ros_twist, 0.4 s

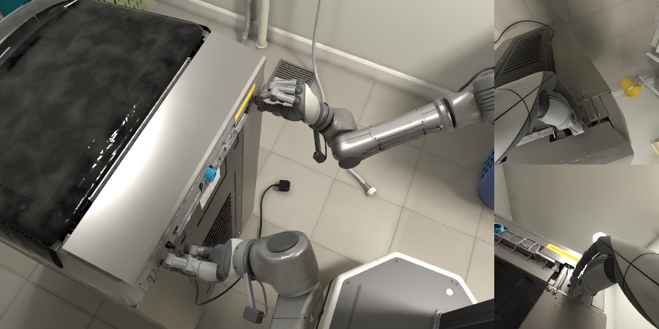R 622 -223 -9, 97 24 3, -5 7 100, 0, tips 18 41 123, 20 58 124, 7 47 73, -11 44 65. L 642 164 -9, 97 25 5, -7 7 99, 0, tips 18 -43 122, 20 -53 121, 7 -49 68, -11 -46 61. Base. Camera 453 276 718, 16 -42 -89, -93 -38 2

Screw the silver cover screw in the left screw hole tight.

right_twist: {linear: {x: -0.017, y: 0.002, z: 0.000}, angular: {x: 0.15, y: -0.01, z: 0.00}}
right_gripper: {position: 0.000}
right_thumb: {thumb_x: -0.003, thumb_y: -0.016, thumb_z: 0.005}
right_index: {index_x: 0.000, index_y: 0.017, index_z: 0.005}
right_middle: {middle_x: 0.000, middle_y: 0.000, middle_z: 0.000}
right_ring: {ring_x: 0.000, ring_y: 0.000, ring_z: 0.000}
left_twist: {linear: {x: -0.018, y: 0.001, z: -0.002}, angular: {x: 0.13, y: -0.01, z: -0.01}}
left_gripper: {position: 0.005}
left_thumb: {thumb_x: -0.009, thumb_y: 0.074, thumb_z: 0.031}
left_index: {index_x: -0.014, index_y: -0.067, index_z: 0.035}
left_middle: {middle_x: 0.000, middle_y: 0.002, middle_z: 0.021}
left_ring: {ring_x: 0.000, ring_y: 0.005, ring_z: 0.020}
cmd_vel: {linear: {x: 0.000, y: 0.000}, angular: {z: 0.000}}
